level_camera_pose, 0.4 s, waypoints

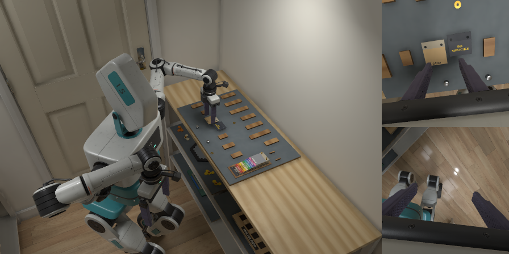R -156 1059 732, 0 100 0, -39 0 -92, 128. L 59 1241 1421, 1 100 0, 42 0 -91, 62. Base. Camera 1308, -2 68 74, 100 3 0
R461765433500600500461500408128 L515810605501600500542500409062 B500500500

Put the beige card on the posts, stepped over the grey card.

L511815610500600500542500409062
